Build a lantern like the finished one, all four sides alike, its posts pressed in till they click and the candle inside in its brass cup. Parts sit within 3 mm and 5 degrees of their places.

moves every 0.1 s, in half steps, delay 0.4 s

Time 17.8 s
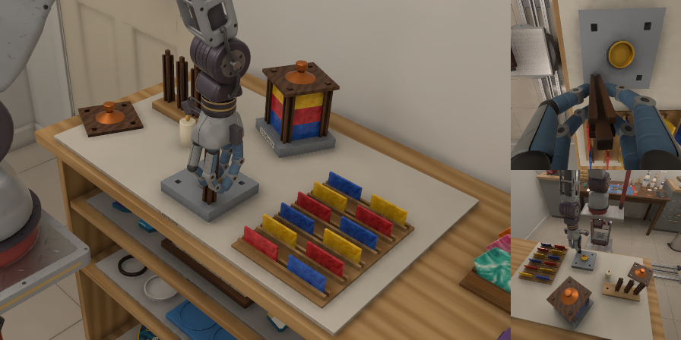C535 R489663481499600500568500574013t519487646i518516645m482503646r482493646e459514459

R500530500t500514494i500483494
R501532498
R501532498
hold
hold
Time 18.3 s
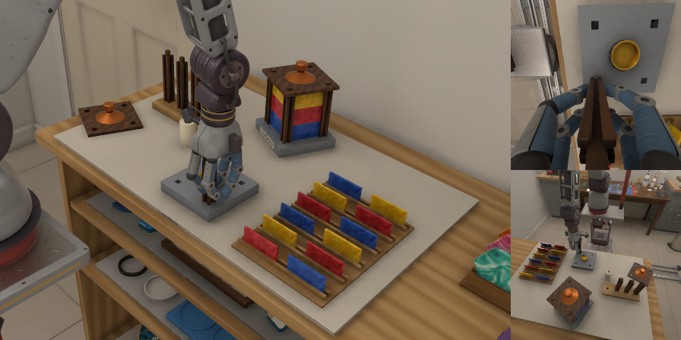C535 R489667482499600501568500574013t518487646i518515645m482503646r482493646e462517461

R501520498
R501508498
R500500500
R500494500
R500494500
hold
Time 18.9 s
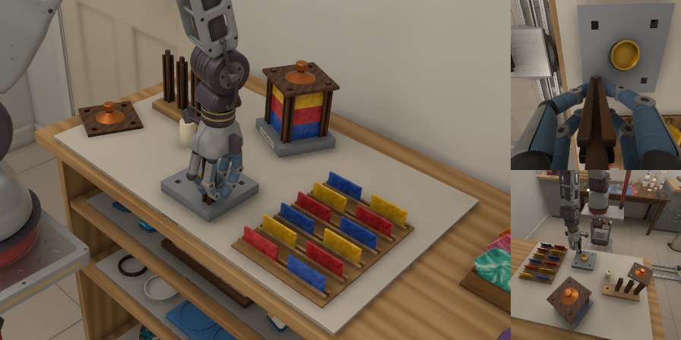C535 R489667481499600501568500574013t518487646i518515645m482503646r482493646e461516460

hold
R502494501t500507497i500490496m500490495r500510495
Rt500500499i500499500m500499500r500501500
Rt500499500i500501500m500501500r500499500
hold
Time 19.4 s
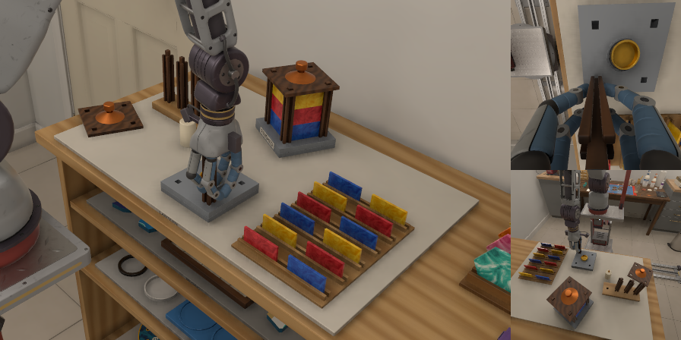C535 R489666481500600500568500574013t518487646i518516646m482503646r482493646e461516460

Ri500501500m500500499r500500499
Rt500500499m500501500r500499500
Rt500496500i500505500m500504500r500496500
Rt500491500i500509500m500511500r500489500
Rt500489500i500512500m500517500r500485500
Rt500490500i500512500m500518500r500485500
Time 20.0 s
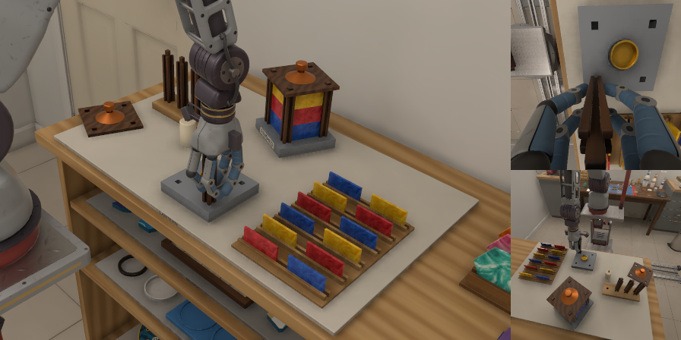C535 R489665482500600500568500574018t518484647i518518646m482505647r482491646e460515460

Rt500495500i500507500m500513500
Rt500499500i500502500
R500496500t500501500
R500476500i500498500
R500452500i500497500
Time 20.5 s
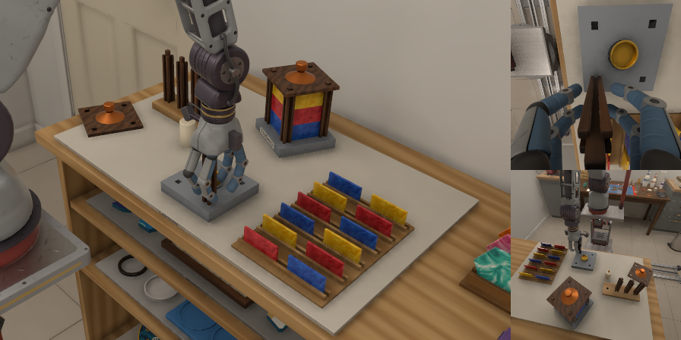C535 R489665482500600500568500574044t518471647i518531646m482523647r482475647e460515460

R499422502
R500400507i500497500
R498390516
R497398530
R492428561
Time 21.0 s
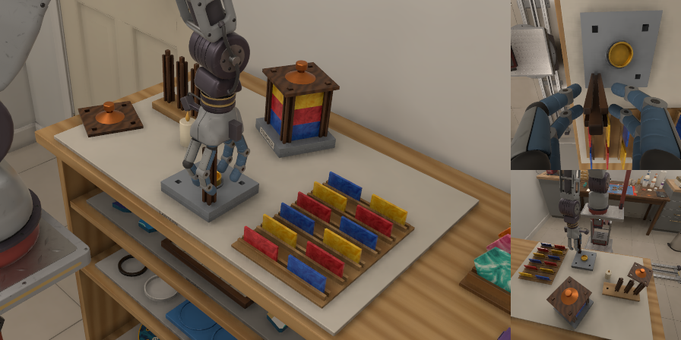C535 R489658482500600500568500574042t518472647i518530646m482528647r482472647e457512457

R486462589
R483490607
R483500610
R484504612
R484502612
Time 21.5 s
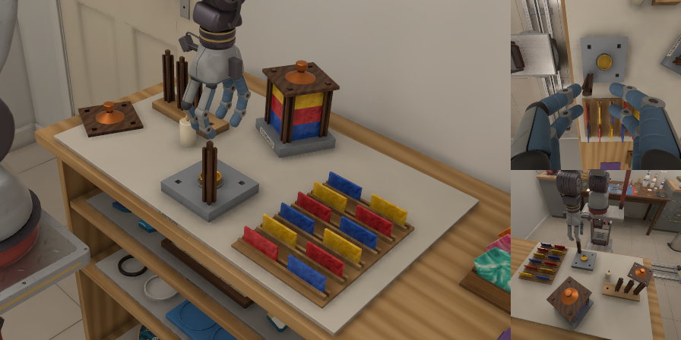C535 R488634492500600500568500574040t518472647i518528646m482528647r482472647e440501449

R483502614
R484504612
R484504612
R484504612
R484502612
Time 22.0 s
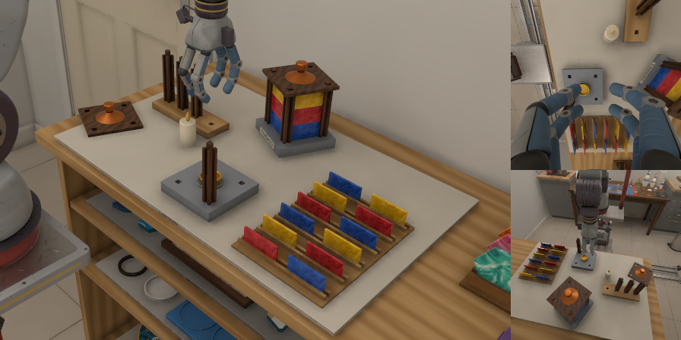C535 R483633521500600500568500574040t518472647i518528646m482528647r482472647e441507464

R483504610
R485514601
R487524585
R492530554
R497530525
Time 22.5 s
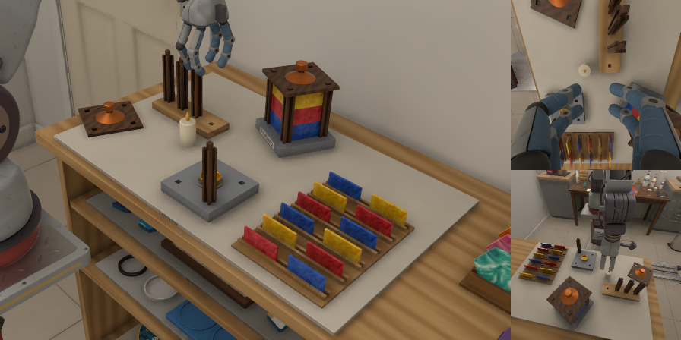C535 R479634552500600500568500574040t518472647i518528646m482528647r482472647e441518481

R500518507
hold
hold
R501500498
hold
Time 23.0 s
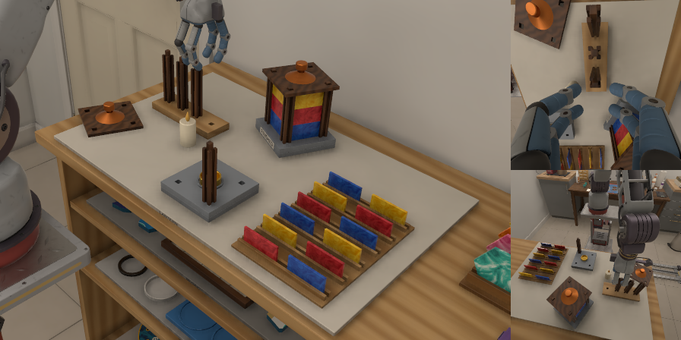C535 R476641567500600500568500574040t518472647i518528646m482528647r482472647e441530494

hold
R500518500t500504500i500497500m500496500r500503500
R500536500t500505500i500496500m500495500r500505500
R500560500t500505500i500496500m500495500r500505500
R501572498t500505500i500496500m500495500r500505500
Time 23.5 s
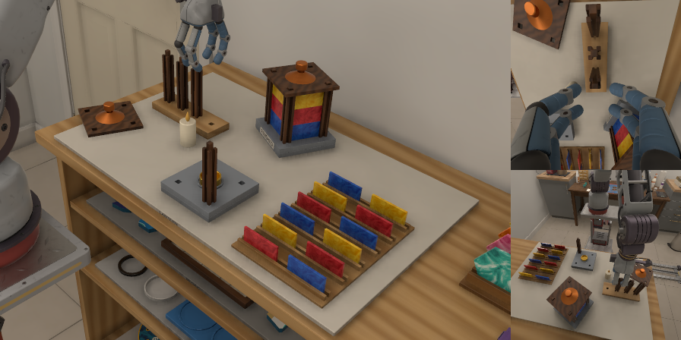C535 R476641567500600500568500574040t518472647i518528646m482528647r482472647e442530494

R500576500t500505500i500496500m500495500r500505500
R500566500t500505500i500496500m500495500r500505500
R500550500t500505500i500496500m500495500r500505500
R500532500t500505500i500496500m500494500r500505500
R500514500t500505500i500496500m500494500r500505500
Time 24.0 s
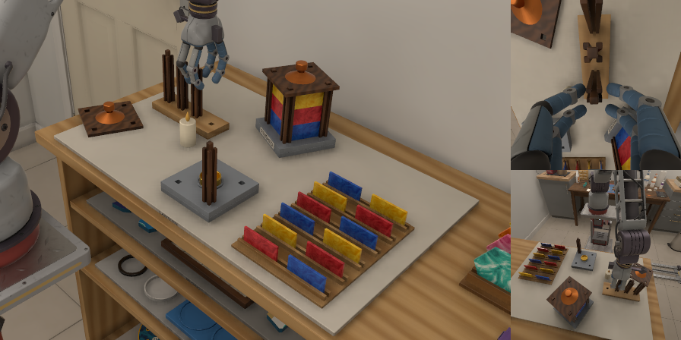C535 R476654567500600500568500574028t518479647i518523646m482522647r482478647e443535498

R500504500t500505500i500496500m500494500r500505500
Rt500500499i500501500m500494500r500505500
Rm500494500r500505500
Rm500494500r500505500
Rm500495500r500505500
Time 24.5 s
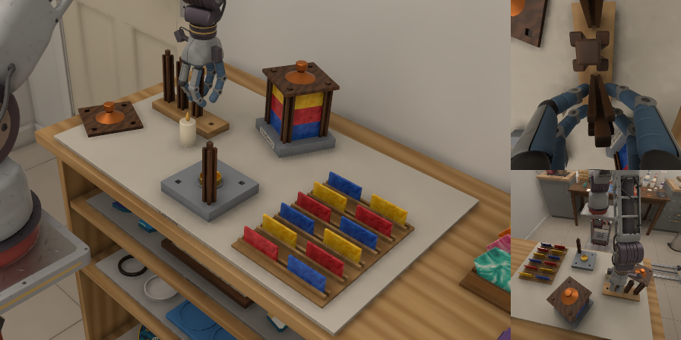C535 R476664567500600500568500574017t518486647i518518647m482513647r482485647e445541501

Rt500499501r500505500
Rt500502500i500495499m500495498r500505498
Rt500508497i500487496m500487493r500512494
Rt500514494i500480492m500480489r500519490
Rt500514494i500480492m500479489r500519490
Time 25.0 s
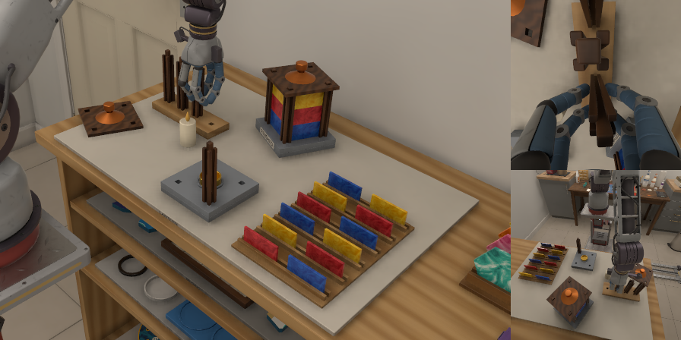C535 R476664567500600500568500574018t518485646i518520647m482506647r482492647e445541501

Ri500481492
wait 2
R500482500
R501466496
R510456473
R522460447
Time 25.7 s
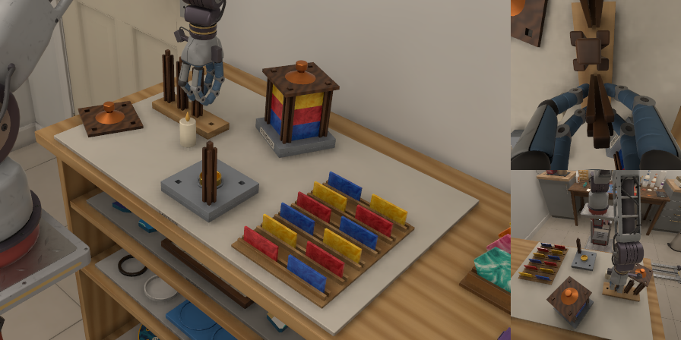C535 R476664567500600500568500574013t518487646i518516646m482504646r482494646e445541501

R533466422
R538478409
R540486403
R540490403
R541492401
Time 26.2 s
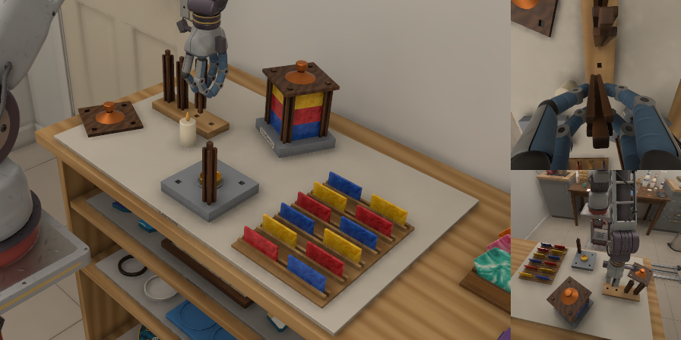C535 R479655559500600501568500574013t518487646i518516646m482504646r482494646e445534496

R541494401
R540496403
R540498403
R541502401
R540506403
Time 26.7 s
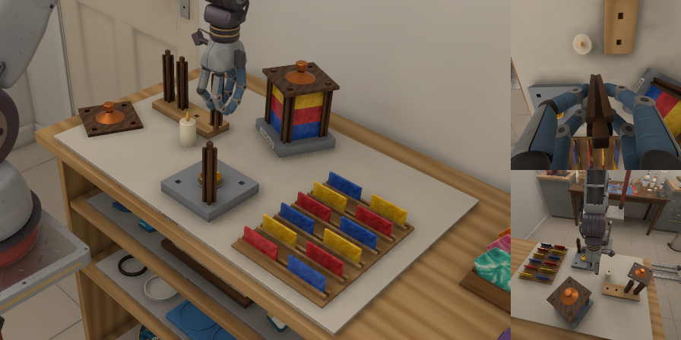C535 R490652533500600501568500574013t518487646i518516646m482504646r482494646e450523481

R537512413
R529520427
R519526454
R508526479
R502516494
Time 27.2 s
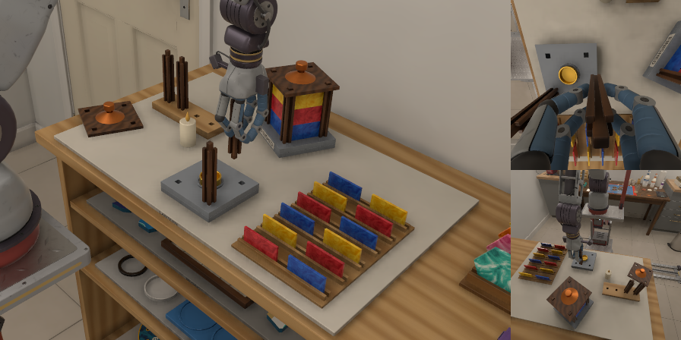C535 R501652507500600501568500574013t518487646i518516646m482504646r482494646e456517467

R501506498
hold
hold
R500502500
R502508501
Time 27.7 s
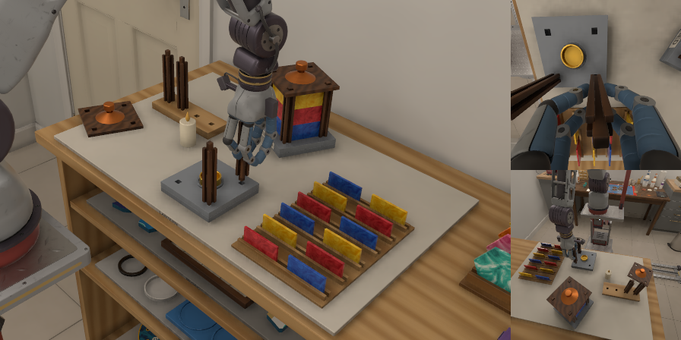C535 R504658498500600500568500574013t518487646i518516646m482504646r482494646e462518464

R502510501
R502510501
R500512500
R500512500
hold
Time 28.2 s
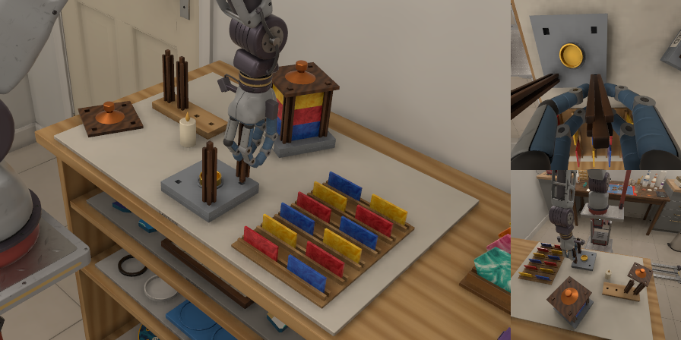C535 R505659498500600500568500574013t518487646i518516646m482504646r482494646e462519465

hold
R500500500
hold
R500502500
R498510499
R498518499
R498522499
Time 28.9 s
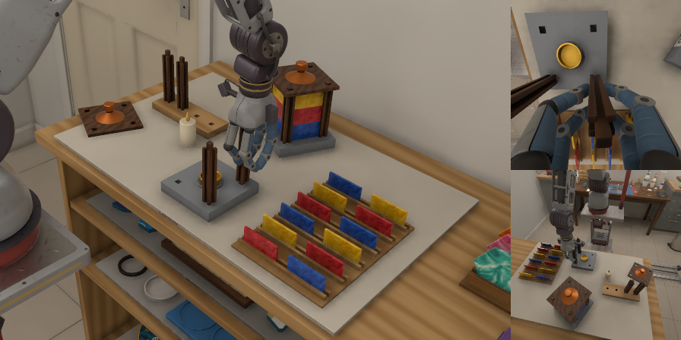C535 R505661498500600500568500574013t518487646i518516646m482504646r482494646e463521465

R500528497
R500534497
R500534500i500484494
R500532500
R500532500
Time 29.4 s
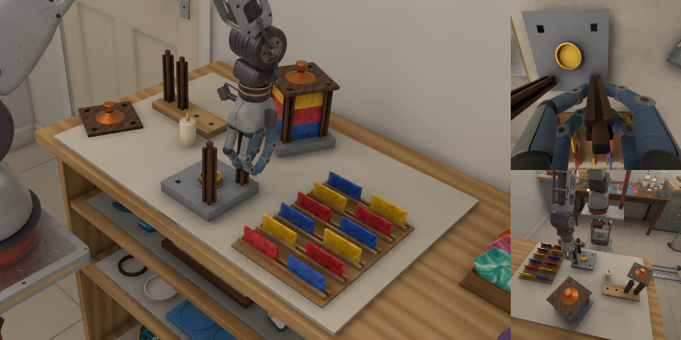C535 R505664498500600500568500574013t518486646i518515645m482504646r482494646e464522466

R500534500
hold
hold
R498520499
R498508499
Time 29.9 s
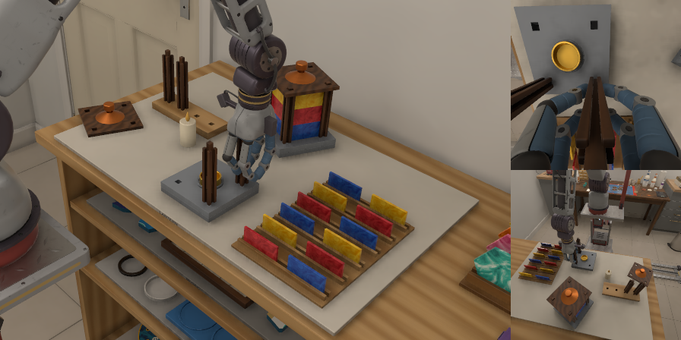C535 R505667498499600501567499574013t518486646i518514644m482504646r482494646e466524467

R500500500
R500494500
R500494500
Ri500482493
hold
hold
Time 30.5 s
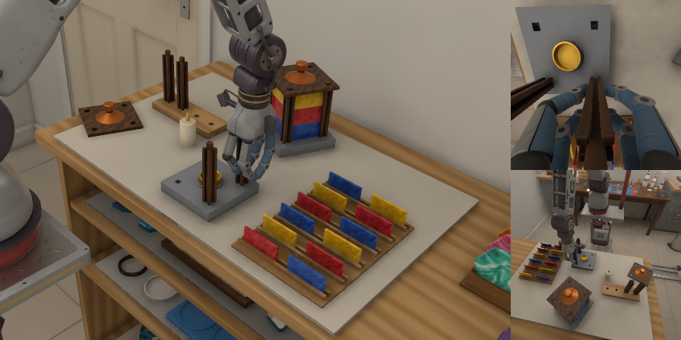C535 R505666498499600501568500574013t518486646i518515645m482504646r482494646e466523467

R500494500t500507497i500491496m500490495r500510495
Rt500501500i500501500m500499500r500501500
Rt500499500m500501500r500499500
R502496501
Rt500500499i500500499m500500499r500500499
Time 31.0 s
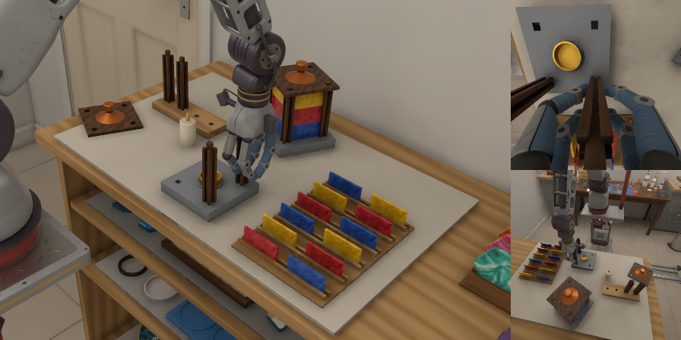C535 R504666498500600500568500574013t518486647i518515645m482504646r482493646e466523467

Rt500500499i500501499m500501499r500499499
Rt500496499i500505500m500504500r500495500
Rt500491499i500509501m500511500r500488500
Rt500489500i500512501m500517500r500485500
Rt500491500i500512501m500518500r500486500
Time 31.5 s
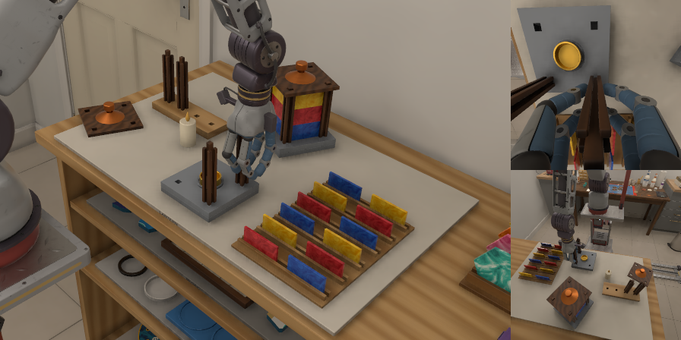C535 R505665498500600500568500574018t518483647i518517645m482506647r482491646e465523467

Ri500507500
R500496500t500500501i500503500
R500480500i500500501r500498500
R500456500t500501500i500498500
R496428502
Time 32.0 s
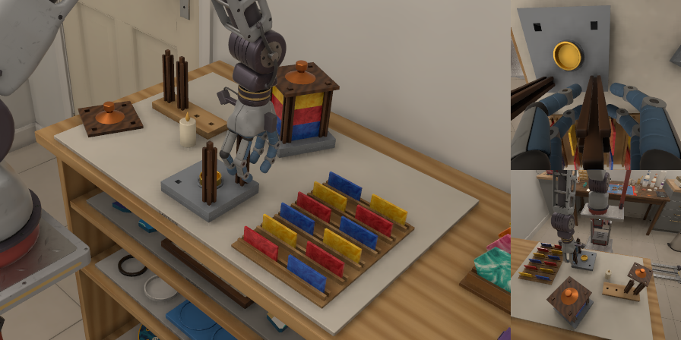C535 R505665498500600500568500574043t518471646i518530646m482524647r482475646e465523467

R492408511i500497500
R479406529
R464420545
R448450563
R438478576
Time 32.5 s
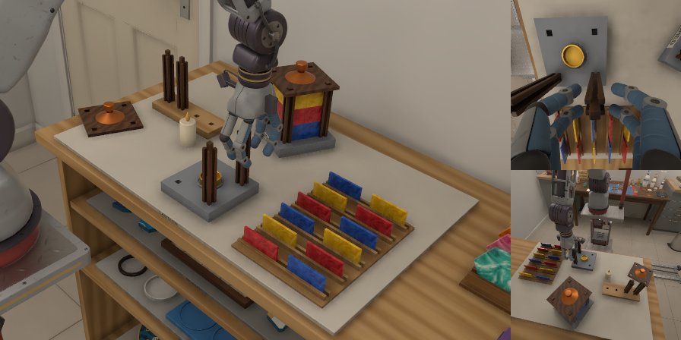C535 R504653499500600500568500574042t518472646i518530646m482528647r482472646e461517463

R434492585
R436494587
R439494589
R446494592
R451494596
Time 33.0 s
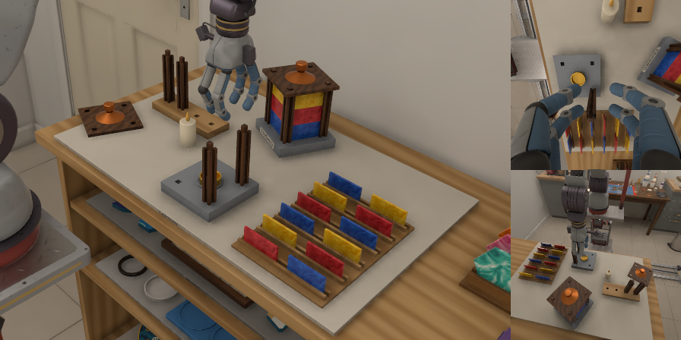C535 R492639514500600500568500574041t518472646i518528647m482528647r482472646e447510463

R457494598
R463494600
R471494603
R474494605
R475496604
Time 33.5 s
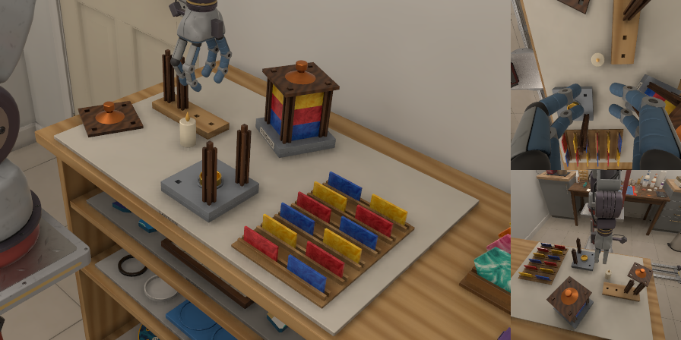C535 R477637539500600500568500574041t518472646i518528647m482528647r482472646e440514475

R478506593
R482518578
R490526550
R496528522
R500516507
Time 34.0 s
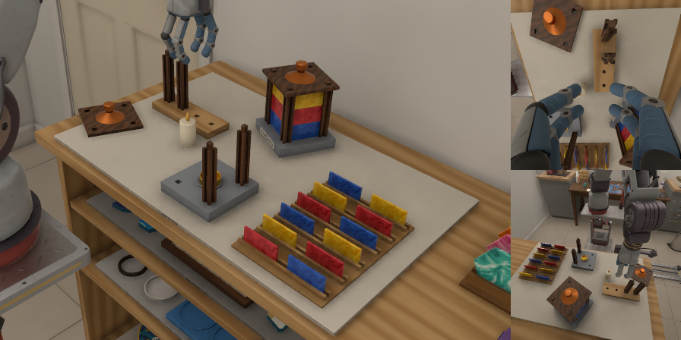C535 R469636569500600500568500574041t518472646i518528647m482528647r482472646e437527493

R499506502
hold
hold
R500516500t500501500i500498500m500498500r500501500
R500536500t500505500i500495500m500495500r500504500
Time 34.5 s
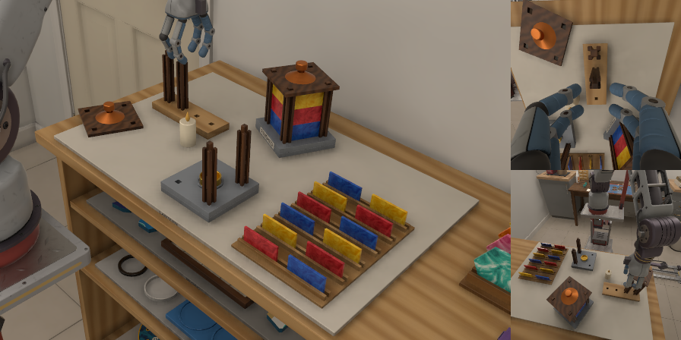C535 R467641576500600500568500574041t518472646i518528647m482528647r482472646e437533499

R500560500i500495500
R500572500t500505500i500495500m500495500r500504500
R500574500t500504500i500495500m500495500r500504500
R500566500t500504500i500495500m500495500r500504500
R500550500t500504500i500495500m500495500r500504500
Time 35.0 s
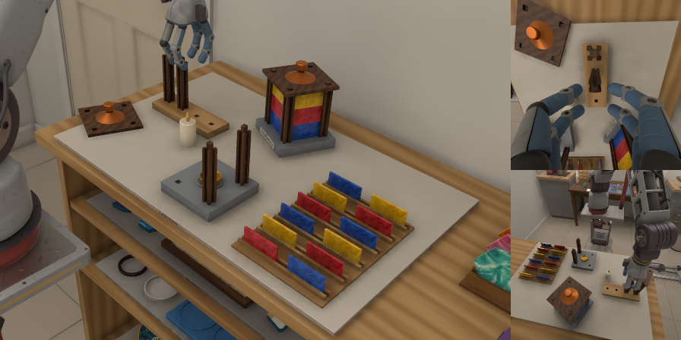C535 R467646576500600500568500574035t518475646i518525647m482525647r482475646e437534500

R500532500t500504500i500495500m500495500r500504500
R498516499t500504500i500495500m500495500r500504500
Rt500504500i500495500m500495500r500504500
Rt500499500i500499500m500495500r500504500
Rt500499500i500500499m500495500r500504500
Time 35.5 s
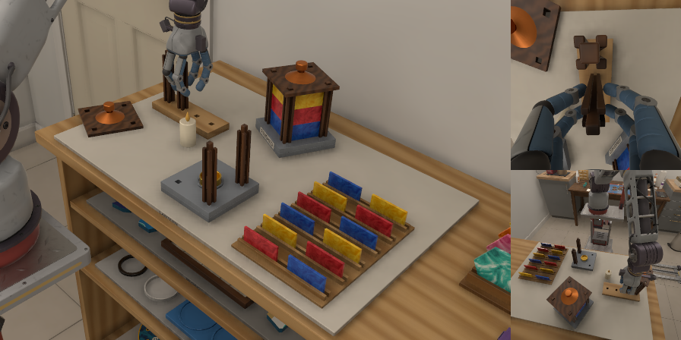C535 R467663576500600500568500574021t518481646i518518647m482518647r482480646e440543505

Rm500495500r500504500
Rm500495500r500504500
Rm500495500r500504500
Rm500495500r500504500
Ri500501500m500497500r500504500
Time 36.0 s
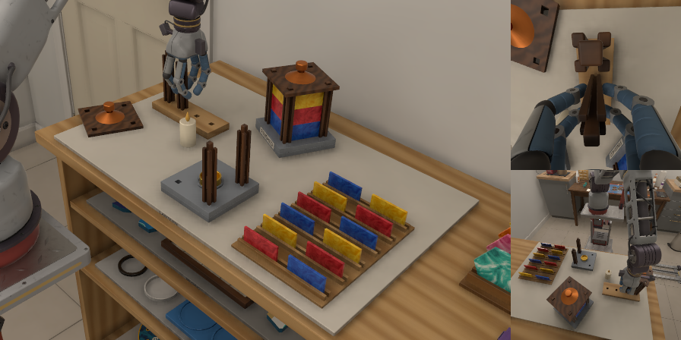C535 R467664576500600500568500574018t518482647i518516646m482510647r482487646e440544506

Rr500505500
Rr500505500
Rt500505498i500493498m500492496r500507497
Rt500502500i500499500m500498499r500503499
Rm500497499r500503499
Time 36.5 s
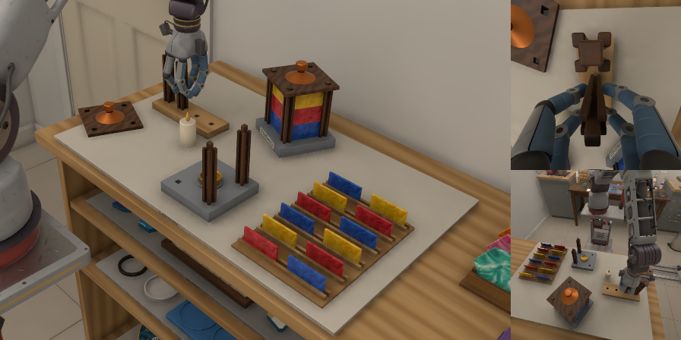C535 R467664576500600500568500574018t518482647i518517646m482505647r482491647e440544506

Rt500506498i500493497m500490495r500511495
Rt500511495i500485494m500482491r500518491
R500496500t500513494i500481492m500478488r500521489
R500482500
R501464496
R495454469
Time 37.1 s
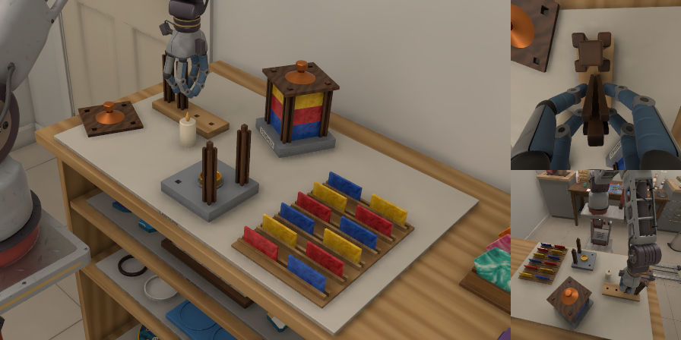C535 R467664576500600500568500574016t518484647i518516646m482505647r482493647e440544506

R489456437
R484468411
R483486395
R485496389
R488500389
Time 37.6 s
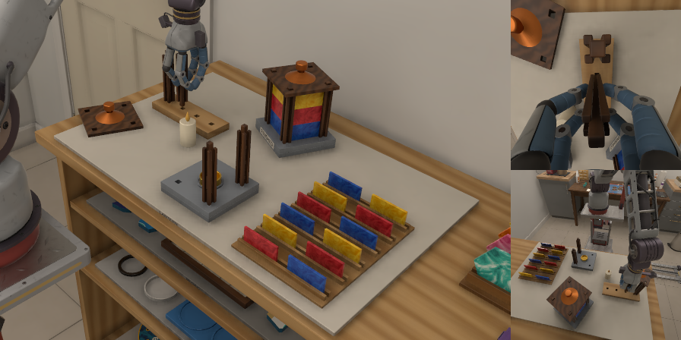C535 R467658573500600500568500574013t518486646i518515646m482504647r482494646e439539502

R496500388
R504500388
R512502390
R520502390
R530502390
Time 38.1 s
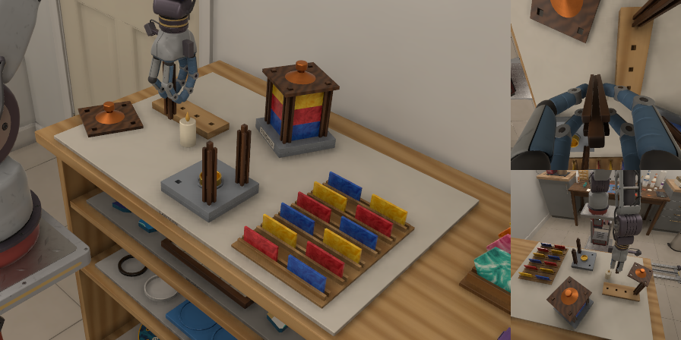C535 R462654543500600501568500574013t518486646i518515646m482504647r482494646e437519484

R534502393
R533506402
R528510416
R520516443
R510520470
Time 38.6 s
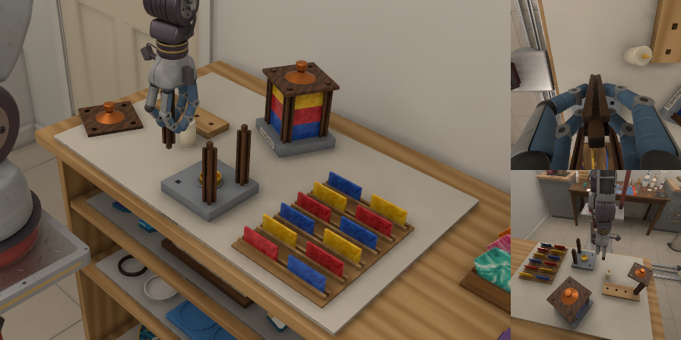C535 R467654516500600501568500574013t518486646i518515646m482504647r482494646e440512473

R503514490
R501504498498500499500
R500500500
hold
hold
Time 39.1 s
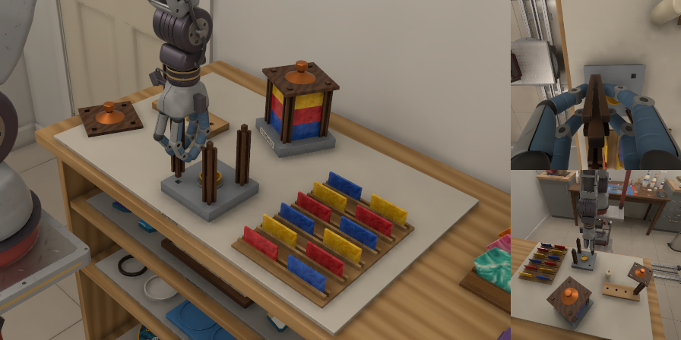C535 R473657497499600500568500574013t518486646i518515646m482504647r482494646e446510465

R500506503
R500510503
R502514501
R500514500
hold
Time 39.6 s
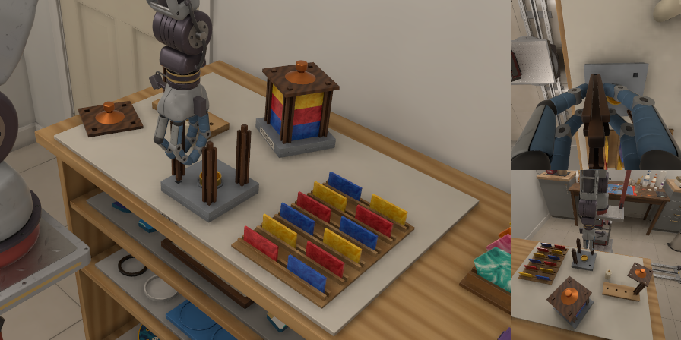C535 R473658497500600500568500574013t518486646i518515646m482504647r482494646e446511466

hold
hold
R500510500
R500520500
R500524500
